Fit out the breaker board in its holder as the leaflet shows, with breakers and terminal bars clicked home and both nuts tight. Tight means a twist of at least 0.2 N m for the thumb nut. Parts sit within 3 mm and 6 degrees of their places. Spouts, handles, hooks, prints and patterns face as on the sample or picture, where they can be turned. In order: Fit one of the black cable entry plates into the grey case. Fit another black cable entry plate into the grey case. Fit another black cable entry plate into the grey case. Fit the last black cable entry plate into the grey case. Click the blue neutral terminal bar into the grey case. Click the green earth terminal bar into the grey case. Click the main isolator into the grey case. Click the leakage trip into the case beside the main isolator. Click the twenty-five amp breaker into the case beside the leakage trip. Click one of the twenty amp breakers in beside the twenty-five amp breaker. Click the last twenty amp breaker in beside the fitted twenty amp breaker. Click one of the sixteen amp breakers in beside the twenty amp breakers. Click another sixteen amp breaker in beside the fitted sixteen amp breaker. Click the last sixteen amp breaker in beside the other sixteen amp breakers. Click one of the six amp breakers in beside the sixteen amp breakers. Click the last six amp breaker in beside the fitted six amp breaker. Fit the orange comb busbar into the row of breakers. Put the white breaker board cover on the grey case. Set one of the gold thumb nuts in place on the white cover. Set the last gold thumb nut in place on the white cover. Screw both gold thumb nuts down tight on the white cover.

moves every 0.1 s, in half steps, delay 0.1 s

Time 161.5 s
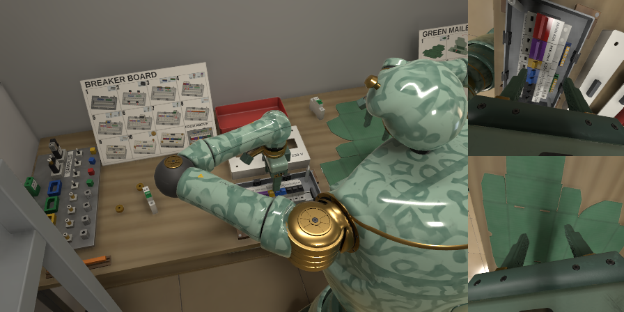C548 R602705453500600499445501584064e674659459 L516714415501600500477500597064e460652369

L356500498499488502500
L356500498499486502500
L357500497499484502500
L356500498502484501500
L358500499502486501500
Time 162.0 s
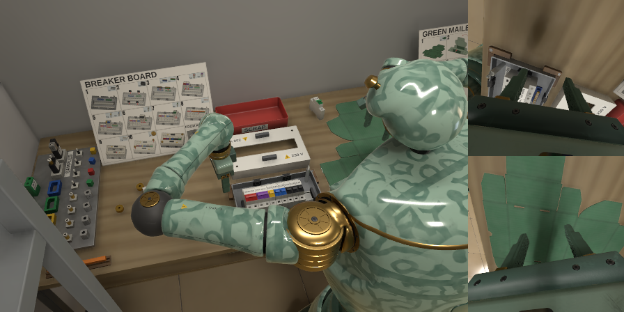C548 R602705453500600499445501584064e674659459 L479714415501600500466500594064e453653348

L359500498499488502500
L360500498499492502500
L362500499501492503500
L367500499501494503500
L385504499501496503500
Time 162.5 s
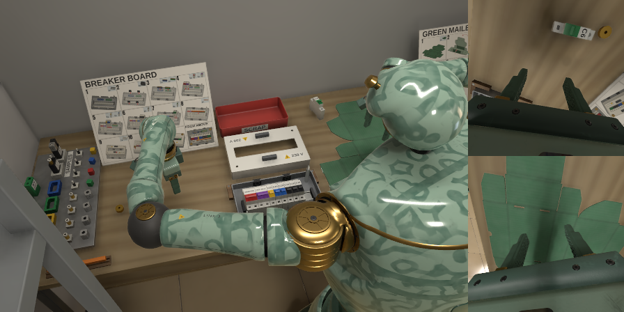C548 R602705453500600499445501584064e674659459 L442714416502600500457500590064e452655343

L424516501
L463526502
L488520501
hold
hold
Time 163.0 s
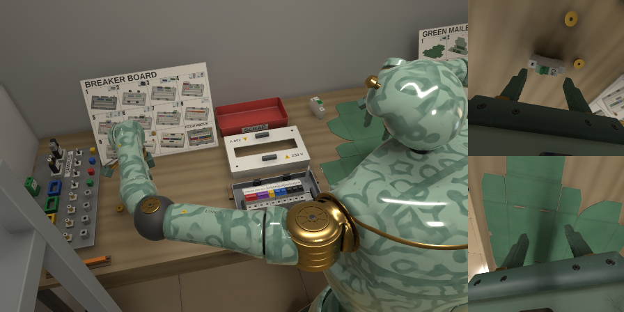C548 R602705453500600499445501584064e674659459 L424718416501600501455500589064e453658349

hold
hold
hold
L502500501
hold
hold
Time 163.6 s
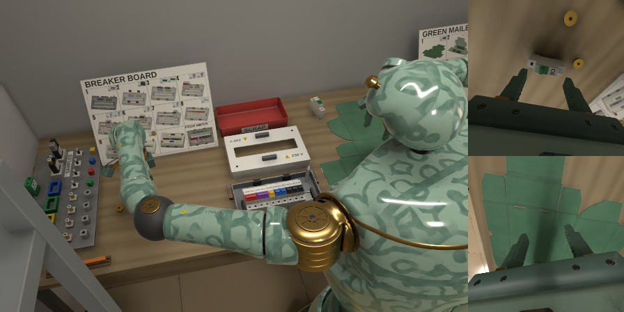C548 R602705453500600499445501584064e674659459 L424718416501600501455499589064e453658349

L500498500
hold
L500500500
L500508500
L501518498498498499500
L501530498
L501538498
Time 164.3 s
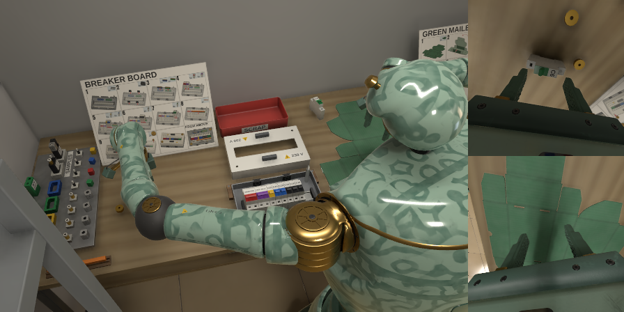C548 R602705453500600499445501584064e674659459 L424721416501600500455500589064e453658350

L500536500
L500528500
L500514500
hold
hold
